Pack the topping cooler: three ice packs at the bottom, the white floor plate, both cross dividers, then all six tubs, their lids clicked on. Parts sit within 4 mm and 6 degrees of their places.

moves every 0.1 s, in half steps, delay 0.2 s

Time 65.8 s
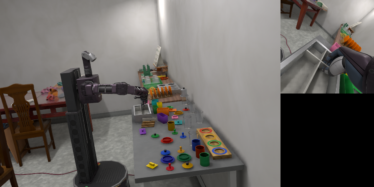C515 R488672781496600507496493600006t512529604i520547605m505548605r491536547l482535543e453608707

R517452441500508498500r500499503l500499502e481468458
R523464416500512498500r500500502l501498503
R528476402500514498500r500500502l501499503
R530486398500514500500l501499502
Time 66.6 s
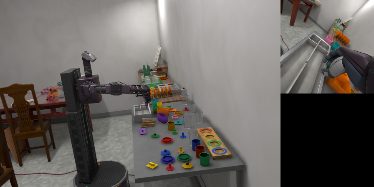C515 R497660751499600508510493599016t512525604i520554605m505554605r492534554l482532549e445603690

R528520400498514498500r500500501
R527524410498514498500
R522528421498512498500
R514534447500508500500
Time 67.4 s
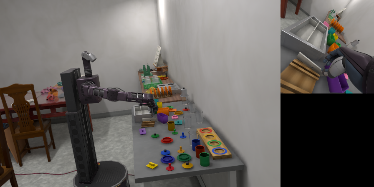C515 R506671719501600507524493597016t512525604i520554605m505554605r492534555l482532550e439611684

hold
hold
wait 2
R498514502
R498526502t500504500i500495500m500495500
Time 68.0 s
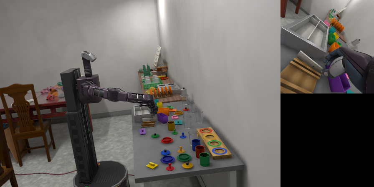C515 R506672719501600507525493597016t512525604i520554605m505554605r492534555l482532550e440612684

R498532502498500500500
R500524502t500504500i500494500m500495500
R498514502t500504500i500494500m500495500
Rt500504500i500494500m500495500
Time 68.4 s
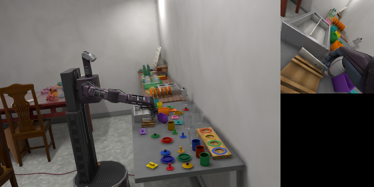C515 R506677719501600506524493597009t512528604i520550605m505550605r492534555l482532550e440614685

Ri499494500m500495500
Rt500501500i499497499
Rt501505498m500498498
Rt501510496i499496498m500497497r500500498l500501498
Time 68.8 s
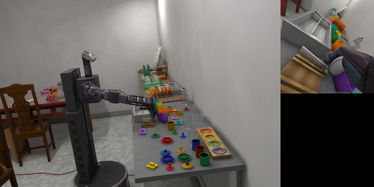C515 R506678719502600506524494597002t512530605i520544606m505545606r492534555l482532550e440616685

R500496502t502513495i499495498m500496497l501500498
R500490504t501511496r500500497l501500498
R498470504i498494498m499495498l501500498
R498450502500502500500r500500498
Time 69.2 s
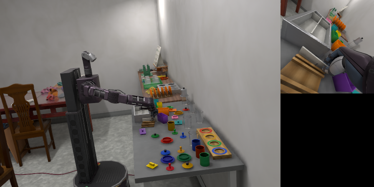C515 R506678719501600506525494597000t513532604i520544606m506545605r492534554l482533548e440616685

R496426504500508500500r500500498l500500498e489452481
R493414510500516500500
R489426513500526500500r500500498l500500498
R485450517500534500500
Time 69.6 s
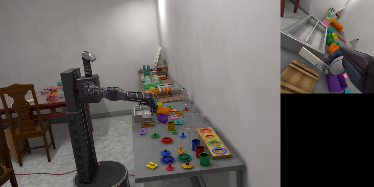C515 R506667720502600506528494596000t512532604i520544606m505545605r492533551l482533546e439610683

R484470519500540500500r500500498l500501498
R484480519500540500500e473456482
R484488519502540500500
R482492519500542500500r500501499l500501499
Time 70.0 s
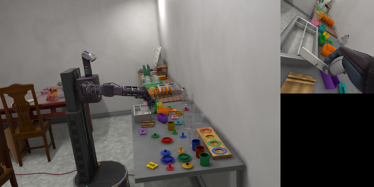C515 R503657723503600505551494586000t512532604i520544606m505545605r492533549l482533544e433600677

R482494519500542500500e486460497
R484496519500542500500e490462501
R484496519500540500500e496468506
R484496521500540502500r499501499l500501500e498482504
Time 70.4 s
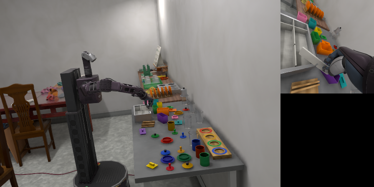C515 R500656726505600504573493568000t512532604i520544606m505545605r492534548l482534543e429591676

R484498521500540502500e496504496
R484498519500542500500e497524490
R487498517500542498500e502526494
R487496517500544498500
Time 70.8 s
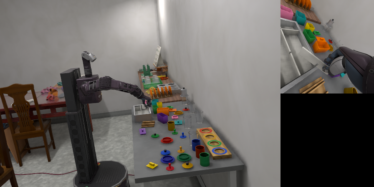C515 R497656730505600503589494545000t512532604i520544606m505545605r491535547l482535543e429587676

R486496519500542498500
R486498521500542500500
R486500519500542500500
R484500519500542500500
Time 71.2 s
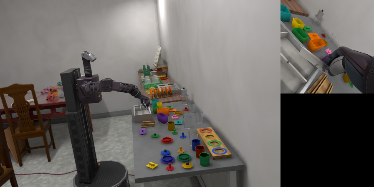C515 R495655733507600501598493517000t512532604i520544606m505545605r491535547l482535543e430591676

R484500519500540500500e528488532
R484500519500540500500e529482536
R484500519500540500500e531478543
R484502521500540502500e532472551
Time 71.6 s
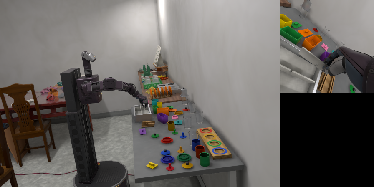C515 R492656736507600499599493488000t512532604i520544606m505545605r491535547l482535543e435591681

R484504519498540502500e533462563
R486502519498542500500e531456569
R484500519500542500500e526456572
R484502519500540500500t500510497r500501500e522458574
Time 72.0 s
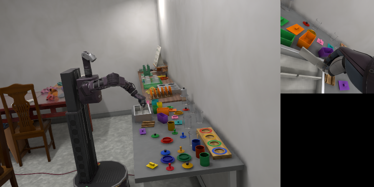C515 R489656740506600497592494461000t512532604i520544606m505545605r491535547l482535543e442585691

R484502519500540500500e518460576
R484502519500540500500e514464577
R484502519500542500500e510468577
R484504519500540500500e508472579
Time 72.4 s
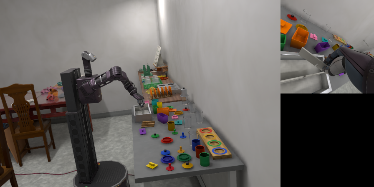C515 R486657743505600496577494436000t512532604i520544606m505545605r491536547l482535543e447576706

R486504519498540500500e506480573
R486504519498540502500e505488567
R484506519500542502500e503494560
R484506519500540500500e506502549
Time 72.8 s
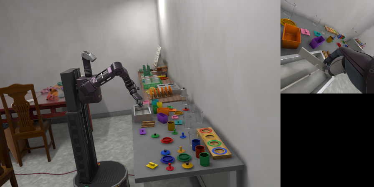C515 R483658747504600494555493417000t512532604i520544606m505545605r491536547l482535543e448571721

R484506519500540500500e509512535
R484506519500540500500e510516529
R487506517500540500500e505512533
R487506517500538500500e501506536
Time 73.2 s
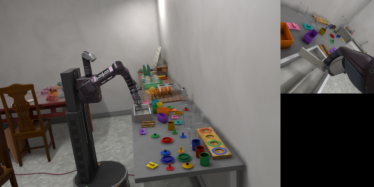C515 R480659750502600494528494404000t512532604i520544606m505545605r491536547l482535543e450571732

R489504513500526500500e500504526
R493500508500516500500e499500516
R496500502e500500506
hold
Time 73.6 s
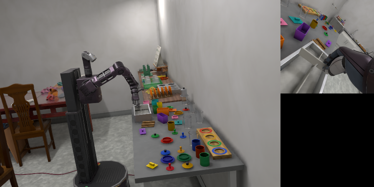C515 R478660753500600494506494400000t512532604i520544606m505545605r491536547l482535543e450573738

hold
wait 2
R498500502494502494500
R498504502491504487500
R498512502493504489500
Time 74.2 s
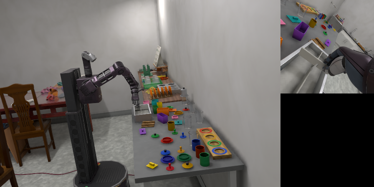C515 R478660753500600494505494400000t512532604i520544606m505545605r491536547l482535543e450573739

R500520502
R500526500
R500530500e512528497
R498530502e512528495
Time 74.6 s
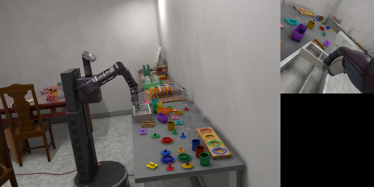C515 R478663753506599489502489401000t512532604i520544606m505545605r491536547l482535543e451574742

R498528502e512528497
R498524502e510526499
R498522502
R498514500
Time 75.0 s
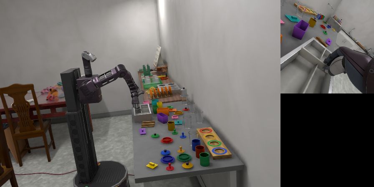C515 R478669753506599489502489401000t512532604i520544606m505545605r491536547l482535543e453580742

hold
hold
hold
hold
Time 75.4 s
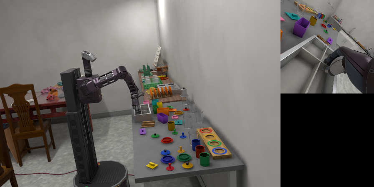C515 R478672753506599489502489401000t512532604i520544606m505545605r491536547l482535543e454582741

Rt501505498i500497499m500498499
Rt501500500i500499500m500499500
R500498502t500498500i500502500m500502500
R500496502t500496500i500505500m500504500
R498480500500498500500t500493500i499509500m500509500r500500501l500500501
R499460492500494500500t500497500i500505500m500504500r500499504l500500502
R500450474500484502500t501492500i500510500m500509500r500499503l500499503
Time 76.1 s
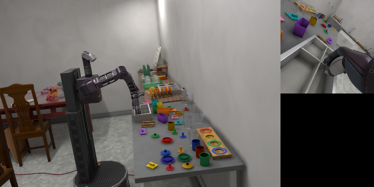C515 R478672753506599489502489401004t512530604i520546606m505547605r491536547l482535543e454582741

R501454456500474502500t501495500r500497503l501498505
R502470444502464502500r500498503l501498503
R505484436502460500500
R505494436502460502500l500500501
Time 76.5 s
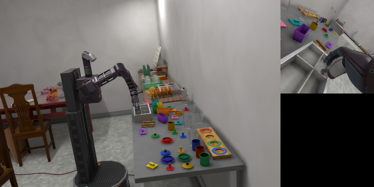C515 R478663748506599490512490401021t512522604i520556606m505556605r491534551l482534546e451574735

R503498436500460502500r500500502l500500501
R503500436500460502500i500499500e479494414
R503500438500460502500l500500501e475500410
R503502436500460502500r500501501e470510399
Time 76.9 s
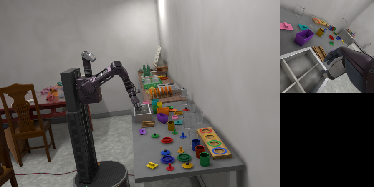C515 R480661735507600493540491409025t513521604i520559606m505558605r491533553l482533548e447568722

R503502436500460502500e461520389
R503504436500460502500r500501501e451534378
R503504438500460500500e441540381
R503504438500460500500e432542390
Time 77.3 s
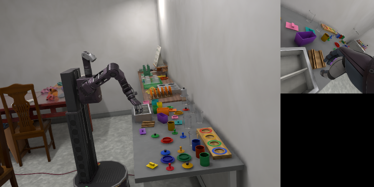C515 R480662722507600496564492424025t513521604i520558606m505558605r491533555l482533549e441571701

R505506438500460502500e425544402
R505508438500458502500e421546412
R505508438500458502500e418546423
R505508436500458502500e417546433
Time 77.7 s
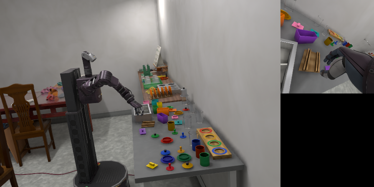C515 R481663708506600498583493445025t513521604i520558606m505558605r491534556l482533549e428579679

R505510438500460502500e426544448
R505510438498460502500e437540461
R503514438498460502500e444536470
R503520438498460502500e458530479
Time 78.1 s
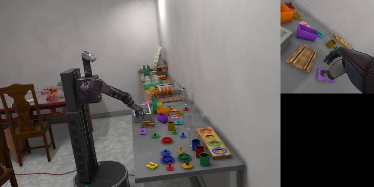C515 R483665695505600500596495471025t513521604i520558606m505558605r491534556l482533549e412588665

R504528444498462502500e473528486
R505536460498472500500e492526493
R502540478498484500500e498526496
R501530492e504524498
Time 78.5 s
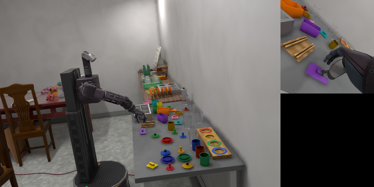C515 R483669682503600500600497499025t513521604i520558606m505558605r491534556l482533549e403594661

R500516500e500516498
R500506504
hold
hold
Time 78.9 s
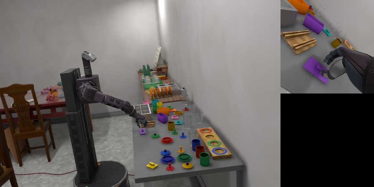C515 R484675679503600500600497506025t513521604i520558606m505558605r491534556l482533549e404599660

hold
hold
R498512502502500500500
R498526502t500504501i500493500m501495500l501499501e500524498
R500532502e500528498
